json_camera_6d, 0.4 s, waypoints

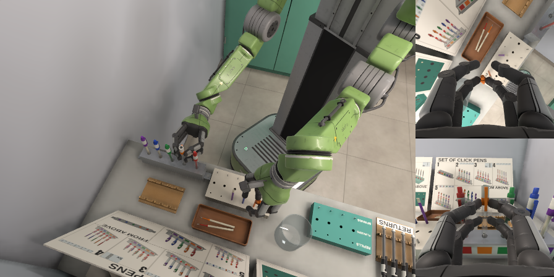R -75 49 822, -32 78 -54, -95 -28 15, 7, tips 19 -11 146, 18 12 146, -18 10 146, -18 -11 146. L 120 160 691, -25 53 81, -22 -85 49, 19, tips 18 18 146, 18 -17 147, -18 -15 150, -18 8 149. Base. Camera 833, -2 -51 -86
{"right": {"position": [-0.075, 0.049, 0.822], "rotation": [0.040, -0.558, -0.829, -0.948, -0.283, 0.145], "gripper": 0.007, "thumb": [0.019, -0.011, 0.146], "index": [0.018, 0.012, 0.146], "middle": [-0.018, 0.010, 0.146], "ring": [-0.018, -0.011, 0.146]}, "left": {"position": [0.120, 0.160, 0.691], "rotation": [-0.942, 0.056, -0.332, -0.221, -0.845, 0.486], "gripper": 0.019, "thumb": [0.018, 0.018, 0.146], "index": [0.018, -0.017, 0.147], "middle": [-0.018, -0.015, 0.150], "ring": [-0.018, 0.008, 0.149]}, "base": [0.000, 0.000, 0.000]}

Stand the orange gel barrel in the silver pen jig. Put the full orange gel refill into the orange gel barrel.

{"right": {"position": [-0.075, 0.058, 0.837], "rotation": [0.039, -0.556, -0.831, -0.948, -0.283, 0.145], "gripper": 0.000, "thumb": [0.019, 0.005, 0.138], "index": [0.017, -0.010, 0.136], "middle": [-0.019, -0.010, 0.135], "ring": [-0.019, 0.008, 0.137]}, "left": {"position": [0.149, 0.138, 0.719], "rotation": [-0.783, 0.431, -0.447, -0.609, -0.675, 0.416], "gripper": 0.019, "thumb": [0.018, 0.019, 0.147], "index": [0.018, -0.016, 0.147], "middle": [-0.018, -0.006, 0.147], "ring": [-0.018, 0.000, 0.146]}, "base": [0.000, 0.000, 0.000]}
